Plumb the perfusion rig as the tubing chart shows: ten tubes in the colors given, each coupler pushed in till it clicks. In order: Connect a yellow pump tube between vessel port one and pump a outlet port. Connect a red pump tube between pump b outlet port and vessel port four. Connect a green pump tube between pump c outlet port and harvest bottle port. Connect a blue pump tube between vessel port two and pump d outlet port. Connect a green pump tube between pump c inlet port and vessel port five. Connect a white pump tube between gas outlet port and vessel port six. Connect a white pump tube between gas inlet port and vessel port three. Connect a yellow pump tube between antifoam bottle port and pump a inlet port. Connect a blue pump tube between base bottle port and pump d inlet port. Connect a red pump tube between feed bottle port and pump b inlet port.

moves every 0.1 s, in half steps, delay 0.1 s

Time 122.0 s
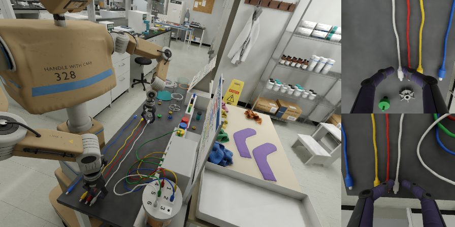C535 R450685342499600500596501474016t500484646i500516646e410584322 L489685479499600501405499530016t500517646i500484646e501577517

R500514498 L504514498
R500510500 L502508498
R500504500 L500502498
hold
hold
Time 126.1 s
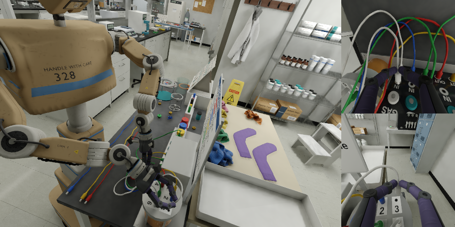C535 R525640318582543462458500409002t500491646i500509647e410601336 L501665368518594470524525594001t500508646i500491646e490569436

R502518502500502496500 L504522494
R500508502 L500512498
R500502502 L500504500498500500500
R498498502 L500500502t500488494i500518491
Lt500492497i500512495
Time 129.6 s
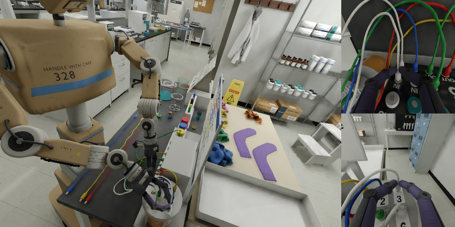C535 R522646321582542461457501410002t500491646i500509647e408605338 L506666367518593469526526593002t500509646i500491646e489572435

Rt500509496i500487494 L504496502
Ri500486494
R496504500t500510495i500485493 L508496502
R498510500t500511495i500483492 L514496500500500498500
R498516500 L520496498
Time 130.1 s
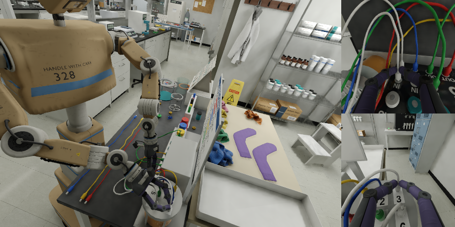C535 R522647320582541461457501410001t500491646i500509646e408605338 L506666366517594469526526593001t500509646i500491646e488572435

R498522500t500513494i500481491 L526496499
R498528498i500480490 L528496499
R498530498t500514493i500479489 L534496497
R498534498 L536498497
R498536498 L538498497
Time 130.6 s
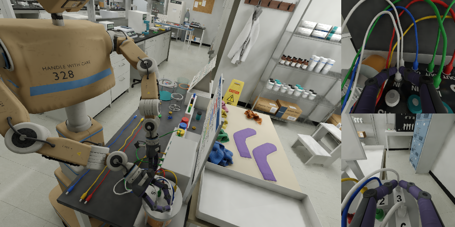C535 R522648320583540462458502409001t500491645i500509646e410604341 L508666366517594469526526593001t500509646i500491646e486573433

R498538498 L534498497
R496536498498502506500 L532496499
R498528498 L524498501t500493497i500511496
R498518500 L514498500t500492497i500512495
R498510500 L506496502t500491497i500513495
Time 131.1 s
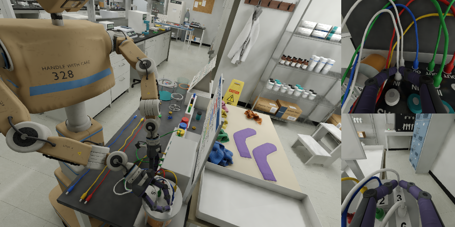C535 R522648321583541461457501410001t500491645i500509646e410605341 L508666366517594469526526593001t500509646i500491646e486573433

R496504502 L500496504
R496504502 L500496504t500494498i500509497
hold
R494504502
hold
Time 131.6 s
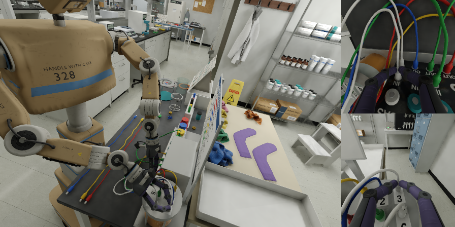C535 R522648321582542461457501410001t500491645i500509646e409605340 L508666366518593469526526593001t500508646i500490647e488572434

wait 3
L500498502
hold
hold
R496500500t500514493i500478489
R496496500t500510495i500483492
R498494502t500502498i500495497
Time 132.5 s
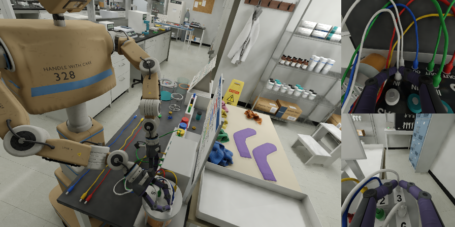C535 R522648321582542461457501410001t500491645i500509646e408605339 L508666366518593469526526593001t500508646i500491647e488572434

R498494502t500495500i500504500
Rt500495501i500506501
R500496500t500495501i500506501
R502496500t500496501i500503501
R502496500
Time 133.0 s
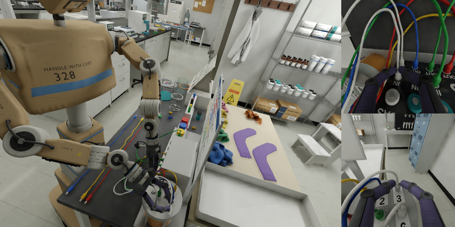C535 R522647320582542461457500410012t500485646i500514647e409605339 L508666366518593469526526593001t500508646i500491647e488572435

R500498500
hold
Rt500501500
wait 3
Rt500501500
R500498502t500501499
Rt500501499
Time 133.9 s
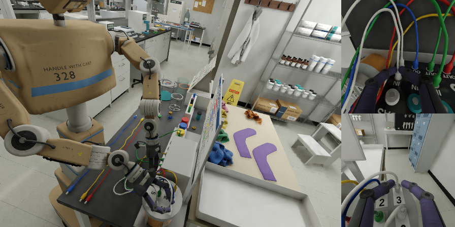C535 R523647320582542461457500410013t500485646i500514647e409605340 L508666366518593469526526593001t500508646i500491647e488572435

hold
Rt500501500
hold
R498498500t500504501i500494500
hold
R498500500t500505500i500494499
Rt500501499i500494499
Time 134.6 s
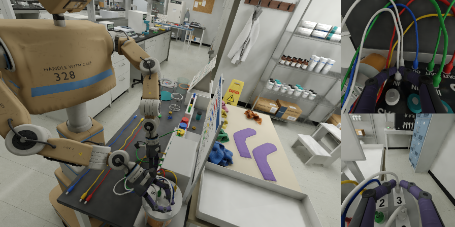C535 R523647320582542461457500410005t500489647i500510647e409605340 L508666366518593469526526593001t500508646i500491647e488572434

Rt500507497i500491496
Rt500512495i500483492
Rt500517492i500477488
hold
hold
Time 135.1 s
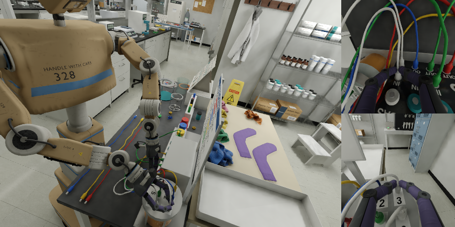C535 R523647320582542461457500410000t500491645i500507646e409605340 L508666366518593469526526593001t500508646i500491647e488572434

Ri500479489
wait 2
R494504502
R492510502
R492516502
R490522500
R490530500
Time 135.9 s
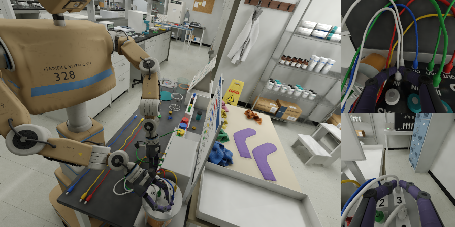C535 R523648320582541461457501410000t500491645i500507646e409605341 L508666366518593469526526593001t500508646i500490647e488572434

R490536498
R490540498
R488544498
hold
R490544500
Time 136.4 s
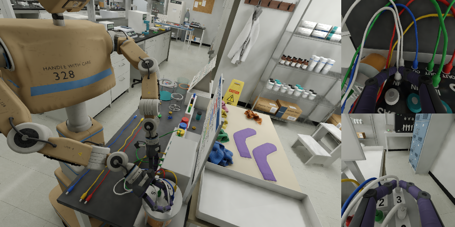C535 R522648320583539461457502410000t500492645i500507646e410605342 L508666366519593469526526593001t500508646i500490647e487573434

R492536500e504498504
R494526500
R496518500
R496512502
R496512502
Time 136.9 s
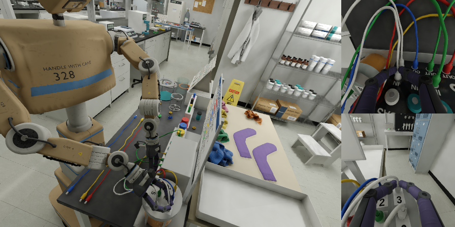C535 R523648320582541461457501410000t500492645i500507646e410604340 L508666366518593469526526593001t500508646i500490647e488572434

hold
hold
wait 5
R496504500
R496498500t500510496i500485493
R498496500t500502499i500496498
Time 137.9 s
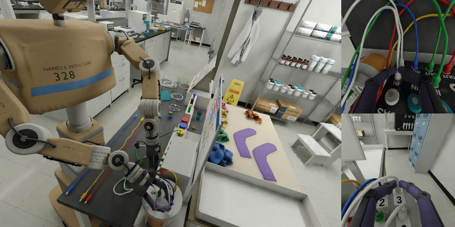C535 R523648320582542461457500410000t500492645i500507646e409604340 L508666366518593469526526593001t500508646i500490647e488572434

Rt500495501i500505501
R494498504t500494501i500507501
R492498504i500507501
R492498504t500497500
R492498504t500498500i500501500
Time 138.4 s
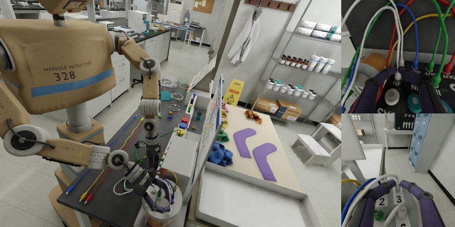C535 R522648320582542461457500410012t500485646i500514647e409605339 L508666366518593469526526593001t500508646i500490647e488572435

hold
hold
hold
R498498502t500505500i500494500
R498500502t500506500
R498500502t500506500i500494500
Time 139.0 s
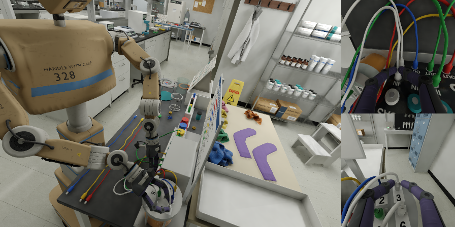C535 R522648321582542461457500410008t500487647i500512647e408605339 L508666366518593469526526593001t500508646i500490647e488572435

Rt500504498i500494498
Rt500511495i500485493
Rt500516493i500477489
R498500500t500516493i500477489
R500500500i500478489
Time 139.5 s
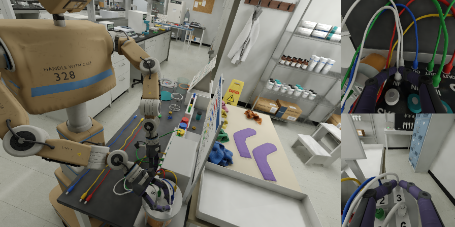C535 R522648321582542461457500410001t500490646i500509646e408605339 L508666366518593469526526593001t500508646i500490647e488572435

Rt500515493
R500502498
hold
hold
hold
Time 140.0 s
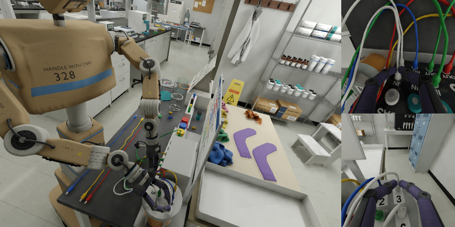C535 R522648320582542461457500410001t500491646i500508646e409605339 L508666366518593469526526593001t500508646i500490647e488572434

R496504500
R496508500
R494514500
R494522500
R492528498
R492534498
R492538498
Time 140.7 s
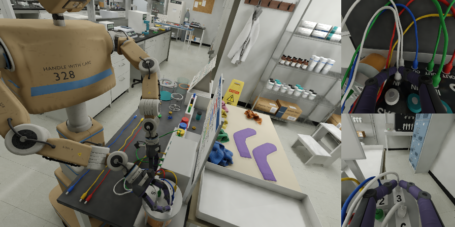C535 R522648320583540461457501410001t500491646i500508646e409605340 L508666366519593469526526593001t500508646i500490647e488572434

R490540498
R492536496
hold
R492526498
R496516500
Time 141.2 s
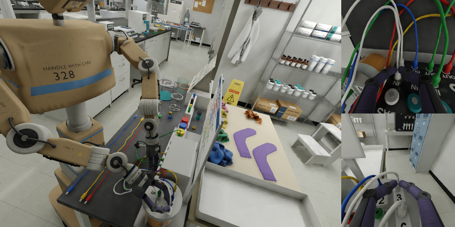C535 R522649320583541462457502410001t500491646i500508646e409605341 L508666366518593469526526593001t500508646i500490647e487573434

R498508500
R498502500
R498502500
hold
hold
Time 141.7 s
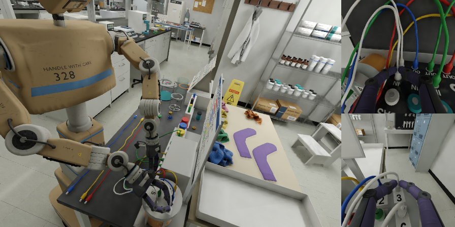C535 R522649320582543461457501410001t500491646i500508646e409605340 L508666366518593469526526593001t500508646i500490647e488572434

R498500500t500514493 L500498504
R498498500t500509495i500485492 L500498506t500498498i500506497
R498496500t500500499i500498498 L500498508t500504500i500499499
R498494502t500494500i500507500 L498498508t500509500i500494499
R494494504t500493501i500508501 L498496506t500509501
R488492506498498498500t500493501i500508501e494500488 L496492506i500496500
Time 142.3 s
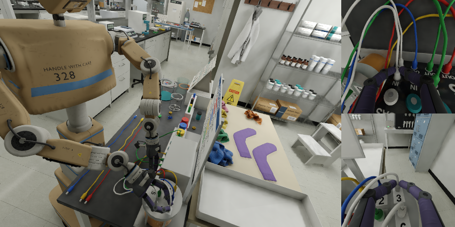C535 R522648320582543461457501410008t500487645i500511646e408605340 L508666367518593469526526593011t500514646i500486646e489572435

R472486511496494498500i500504501e475506469 L494480510
R454476517492486496500i500501500e451512453 L490470516500498502500
R432466523486472496500t500499500e423508430 L485460528502490504500
R413460524480456496500e402496412 L485454540504482506500i500501500
R400462522474448497500t500501500e392478406 L483454548504476508500
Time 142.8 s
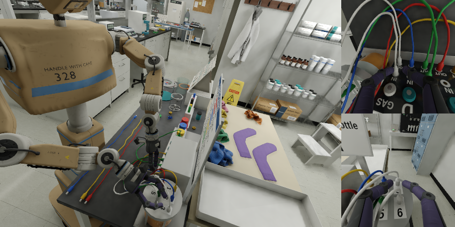C535 R512643324587539470470495405019t500481646i500516647e392607324 L507660371518594471521525594017t500517646i500483647e494565440

R390462516470446497500e390460410 L481458554504472508500
R386468512470450501500t500502500 L483462558506470510500
R384476506468454507500 L483466562506470510500
R382486499468458511500 L483470564506470510500
R382494493468462513500 L483472564506470510500i500499500
